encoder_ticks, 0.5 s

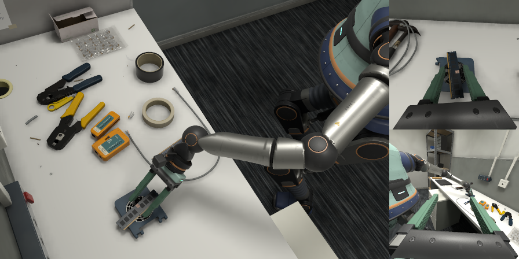R joints 46 32 -18 86 -52 90 -60, 438 -106 315, -22 97 -7, 97 23 4, 80. L joints 57 62 -72 66 -151 57 85, 544 638 37, 39 64 -66, 86 -51 1, 45. Torso joints 276. Camera 403 996 1016, 6 -54 -84, -96 -28 11
2573,2412,1842,3032,1453,3068,1363,80,2691,2755,1231,2797,331,2702,3015,45,276

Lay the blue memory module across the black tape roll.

2573,2412,1841,3031,1453,3068,1363,80,2696,2791,1248,3053,303,2905,3102,45,276
